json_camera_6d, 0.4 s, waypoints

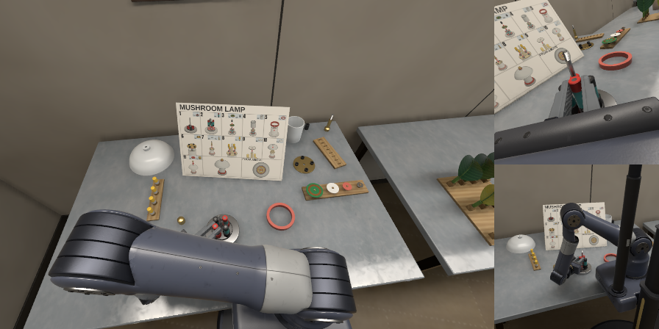R -103 203 671, 68 -51 53, 73 54 -41, 17. Base. Head -7 53. Camera 749, 0 -61 -80
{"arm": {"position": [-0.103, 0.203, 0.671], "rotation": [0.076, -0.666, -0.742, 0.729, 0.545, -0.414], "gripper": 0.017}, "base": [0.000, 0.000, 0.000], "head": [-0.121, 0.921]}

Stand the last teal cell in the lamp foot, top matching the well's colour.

{"arm": {"position": [-0.104, 0.215, 0.688], "rotation": [0.076, -0.667, -0.741, 0.729, 0.544, -0.415], "gripper": 0.000}, "base": [0.000, 0.000, 0.000], "head": [-0.121, 0.920]}
